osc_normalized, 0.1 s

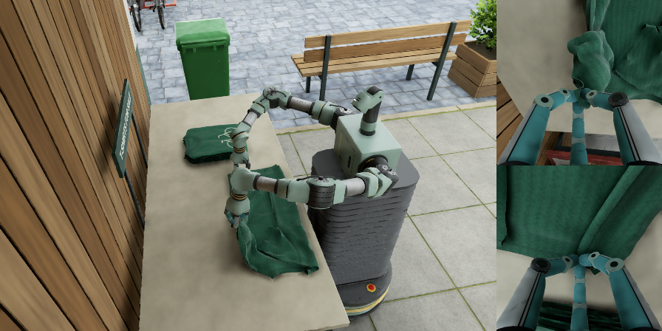R 551 -259 820, 3 0 -100, 98 -17 3, 0, tips 0 -9 144, 8 3 143, -4 4 143. L 632 217 984, 15 0 -99, -92 -38 -14, 1, tips 0 10 144, 5 -5 143, -5 -5 143. Base. Camera 700 1183 2117, -10 -75 -65, -99 17 -4

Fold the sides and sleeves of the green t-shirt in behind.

[0.002, 0.000, 0.005, 0.000, 0.000, 0.000, 0.71, 0.000, 0.000, 0.000, 0.000, 0.000, 0.000, 0.000, 0.000, 0.000, 0.043, 0.005, -0.012, -0.001, -0.016, 0.001, 0.71, 0.000, 0.000, 0.000, 0.000, 0.000, 0.000, 0.000, 0.000, 0.000, 0.000, 0.000, 0.000]
